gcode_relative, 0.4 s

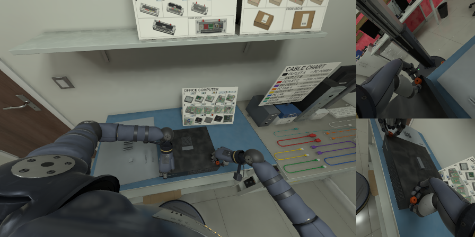R 437 -90 109, 0 -1 -100, 29 96 -1, 22, tips 14 27 124, 24 65 125, 6 63 124, -10 43 56, -22 41 51. L 287 172 110, 0 0 -100, 94 35 0, 19, tips 13 -30 123, 24 -64 124, 6 -63 125, -10 -43 56, -22 -42 51. Base. Camera 123 28 788, 60 24 -76, 37 -93 0

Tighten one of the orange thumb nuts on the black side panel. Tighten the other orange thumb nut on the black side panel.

T1 G91 G1 X0.4 Y0.0 Z0.5 A-0.1 B-0.3 C48.4 S23.4
T1 M100 (thumb) 0.9 0.4 0.0
T1 M100 (index) 0.3 1.4 0.0
T1 M100 (middle) 0.0 1.4 1.0
T1 M100 (ring) 0.3 -4.6 6.6
T1 M100 (little) 0.4 -1.6 4.7
T2 G91 G1 X0.4 Y0.0 Z-0.2 A0.2 B-0.2 C48.9 S23.5
T2 M100 (thumb) 1.2 2.5 1.0
T2 M100 (index) -0.1 -1.4 0.8
T2 M100 (middle) 1.0 -2.7 1.0
T2 M100 (ring) 0.2 2.8 8.2
T2 M100 (little) 0.4 1.7 6.2
